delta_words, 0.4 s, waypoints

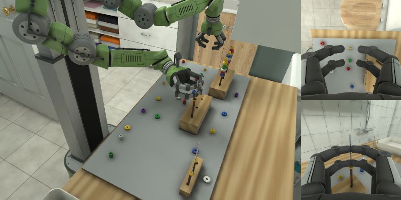R 157 465 595, 47 -1 -88, -88 0 -47, 0, tips 18 -7 130, 18 7 130, -18 6 130, -18 -7 131. L 291 500 1004, 14 96 26, 88 0 -47, 26, tips 18 21 131, 18 -21 131, -18 -21 131, -18 21 131. Base. Camera 649, 0 64 77, 100 0 0

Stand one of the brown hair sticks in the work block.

R right 1 down 10 tipaway 0t500505497i500492495m500491494r500509495 L open 1t500500500i500500500m500500500r500500500 B500500500
